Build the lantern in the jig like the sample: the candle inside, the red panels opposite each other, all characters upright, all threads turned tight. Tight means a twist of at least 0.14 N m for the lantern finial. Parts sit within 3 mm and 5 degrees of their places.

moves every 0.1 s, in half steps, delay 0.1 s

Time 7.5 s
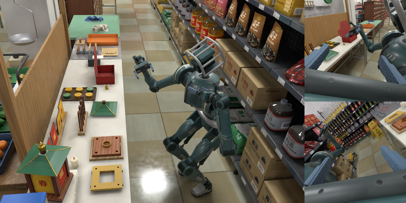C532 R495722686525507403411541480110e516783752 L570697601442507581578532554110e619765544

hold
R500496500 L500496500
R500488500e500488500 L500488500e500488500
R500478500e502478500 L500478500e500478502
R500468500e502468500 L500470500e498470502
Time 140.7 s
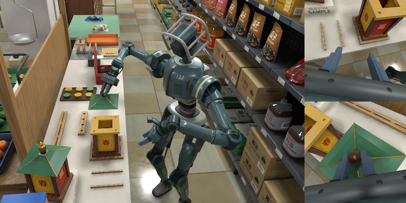C532 R429723615461576447419498558025e460685718 L493729517433571521531500595058e602710501

R518464398498498502500e441442403
R519476394e449446394
R519486394500498502500e458454390
R521494392e467462388
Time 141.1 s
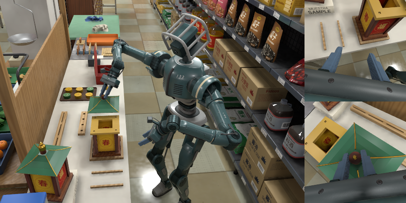C532 R433715592461575446418498557025e447673697 L493729517433571521531500595058e602710501

R521498392500496500500
R518498396
R517498399
R513506421
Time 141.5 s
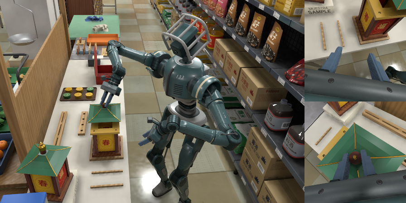C532 R437714568462575446417498556025e441666672 L493729517433571521531500595058e602710501

R507516452
R502518480e500502478
hold
R500500500
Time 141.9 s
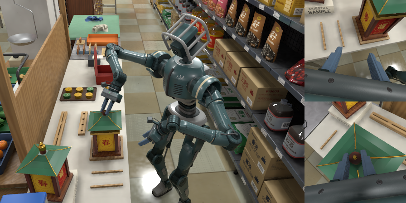C532 R439717556462575446417498556025e441666659 L493729517433571522531500595058e602710501

R500500500500498500500
hold
hold
R500500502
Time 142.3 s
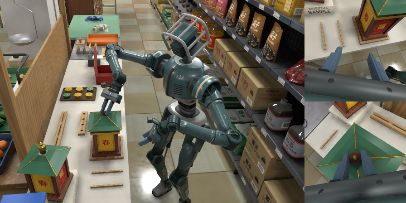C532 R439717556463575445416498555025e441666659 L493729517433571522531500595058e602710501

R500506502
R502510502
R502510502
R500510500
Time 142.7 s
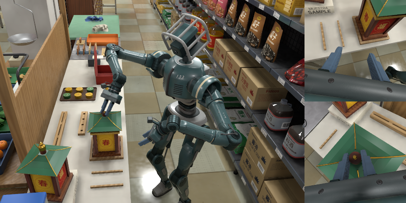C532 R439718556463575445416498555025e441667659 L493729517433571522531500595058e602710501

R500510500
R500510500
R500510500
R500510500
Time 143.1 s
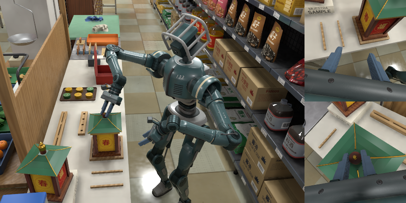C532 R439721556463575445416498555025e440668659 L493729517433571522531500595058e602710501

R502506500
R502504500
hold
hold
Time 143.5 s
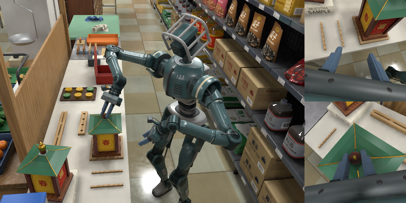C532 R439722556463575445416498555025e440669659 L493729517433571522531500595058e602710501

R500500500
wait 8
R500500500500500500521
hold
hold
hold
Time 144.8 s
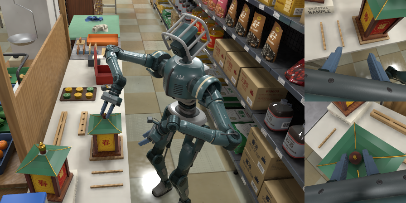C532 R439722556463575445416498555038e440669659 L493729517433571522531500595058e602710501

hold
hold
R502496502
R506486509
R512476523500500500508
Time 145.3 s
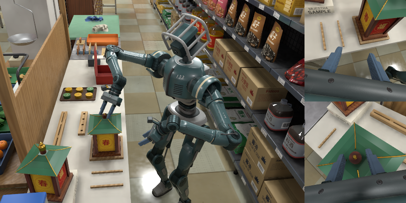C532 R439722556463575445416498555046e440669659 L493729517433571522531500595058e602710501

R511472547502498498500
R507478571507496497500
R495500589509496496500
R487520597511494496500e510512594
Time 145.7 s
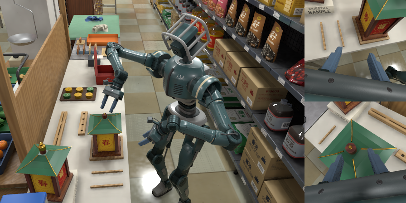C532 R441716566464576446416498554054e441667668 L493729517433571522531500595058e602710501

R485530601513492496500
R487528599511492494500
R487528601511492494500
R484528603513492496500
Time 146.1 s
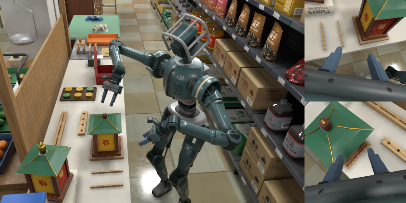C532 R438721588469582451413497549054e444672690 L493729517433571522531500595058e602711501

R484530603513494496500
R485528601511494494500
R485528601513492494500
R485528601513492496500
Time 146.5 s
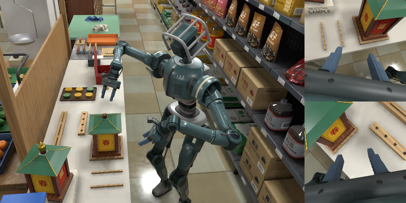C532 R435728611475587457410496544054e453681710 L493729517433571522531500595058e602710501

R485528601511494496500
R485528601511494494500
R485528601513492494500
R485528601513492496500e560536538
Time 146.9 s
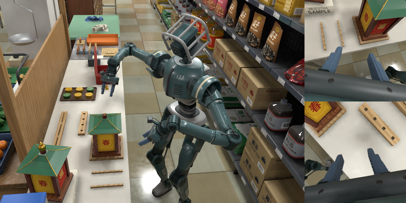C532 R431734633481591464408496538054e467689725 L493729517433571522531500595058e602710501

R484526603513492496500
R485526601513492496500
R484528603513492496500
R482528602513494496500e545518519
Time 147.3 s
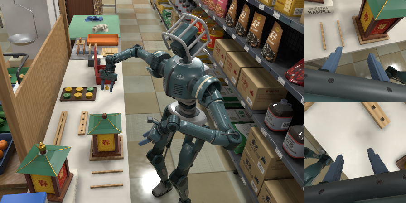C532 R428740656486595471405495532054e480696733 L493729517433571522531500595058e602710501

R482528602513494496500e538518513
R484528603513492496500e533510510
R484528603513492494500e529506510
R484526603513492494500e521504506
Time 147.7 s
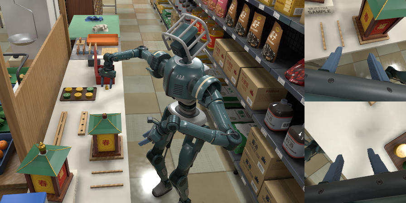C532 R424746679490597479404496526054e489699736 L493729517433571522531500595058e602710501

R484526603513492496500e517502505
R484528603513494496500e513498505
R484528603513494496500e507494503
R482526604513492496500e498496500
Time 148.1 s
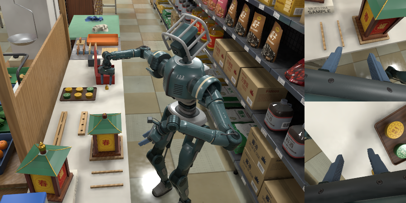C532 R421751702495599488402498521054e493700737 L493729517433571522531500595058e602710501

R482526602513492496500e494496499
R483528601513494496500e490492498
R486530593511494496500e484492497
R487530577509494498500e487496495
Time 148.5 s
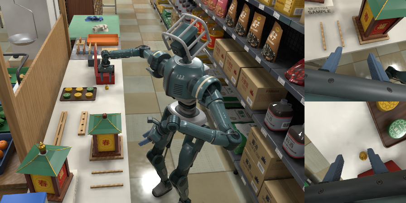C532 R417757724499600497401500515054e493699737 L493729517433571522531500595058e603710501

R492534543506496499500
R497530516
R499518504502500500500
hold
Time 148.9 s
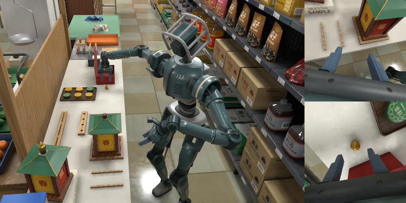C532 R416764735501600501401501512054e490698736 L493729517433571522531500595058e603710501

hold
R500514498
R500530498
R500544498
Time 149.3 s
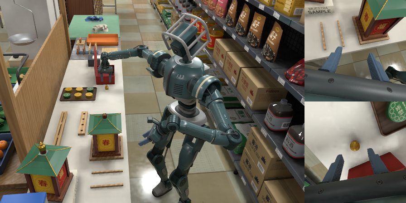C532 R416766735501600501401501512054e490698736 L493729517433571522531500595058e603710501

R500548500
R500546500e491506496
R500540498e491508496
R500534500e491506496
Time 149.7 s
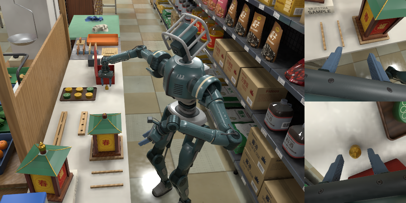C532 R416776735501600501401501512054e487698735 L493729517433571522531500595058e603710501

R500528500e491500496
R500516500e496502497
hold
hold
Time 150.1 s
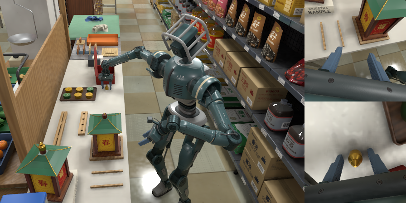C532 R416782735501600501401501512054e485699735 L493729517433571522531500595058e602711501

R502500500500500500464
hold
hold
hold
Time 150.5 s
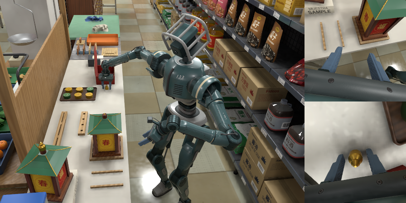C532 R416782735501600501401500512045e486699735 L493729517433571522531500595058e602711501

hold
hold
hold
hold
R500484498
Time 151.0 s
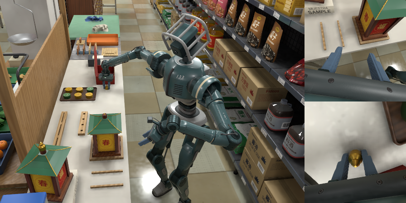C532 R416782735501600501401500512029e486699735 L493729517433571522531500595058e602710501

R500468488500496500500
R502462460500484500500
R503462431500474500500
R504458415500468500500e500500500
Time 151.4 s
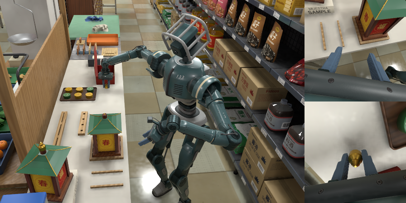C532 R416776729500600501400500504029e487698736 L493729517433571522531500595058e602710501

R503456409500464500500e498496500
R504454405500464500500e485494495
R506456405500464498500e477494492
R502454405498464500500e472494488
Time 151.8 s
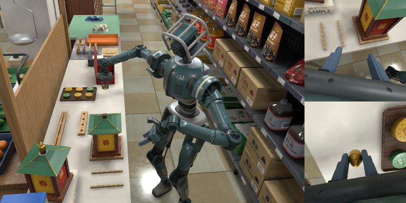C532 R417766709500600502403501478029e487697735 L493729517433571522531500595058e602710501

R504456407498464500500
R504456405498464500500
R506458405500464498500
R504456405500464500500
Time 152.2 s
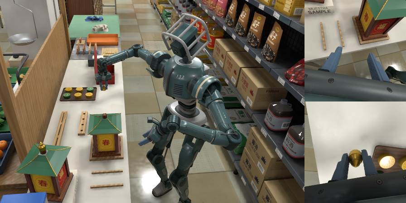C532 R418757688500600501412501452029e480695733 L493729517433571522531500595058e602710501

R504456405498464500500
R504456407498464500500
R504454405500464500500
R504454405500464500500
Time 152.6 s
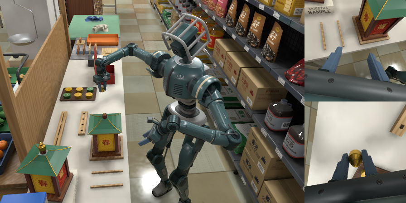C532 R419747667500600501429501430029e469690726 L493729517433571522531500595058e602710501

R504456407500464500500
R504456407498464500500
R504456407498464500500e451460438
R504456407500464500500
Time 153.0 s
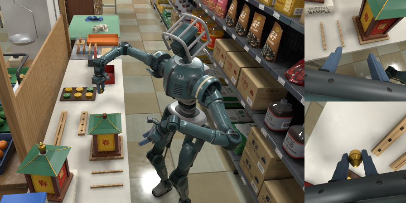C532 R420737646500600501451501413029e457684715 L493729517433571522531500595058e602710501

R504454407500464500500
R504456407500464500500
R504458407500464500500
R506458405498464500500
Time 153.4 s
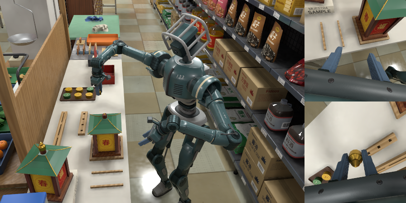C532 R421728626500600502477502403029e447675699 L493729517433571521531500595058e602710501

R508458406498464500500
R512462407500464500500e484468413
R516468407500464500500e490470415
R520472406498464502500e494476415
